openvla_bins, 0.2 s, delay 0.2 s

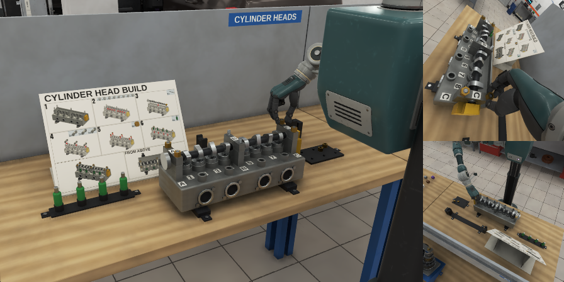R 222 -71 1283, -4 91 42, -98 3 -18, 12, tips 16 32 124, 24 61 126, 6 56 125, -10 43 56, -22 42 51. Base. Camera 640, 3 -91 -42

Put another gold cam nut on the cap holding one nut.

128 128 128 130 90 110 75 128 124 128 127 135 127 128 136 128 128 128 130 128 126 130 128 128 128
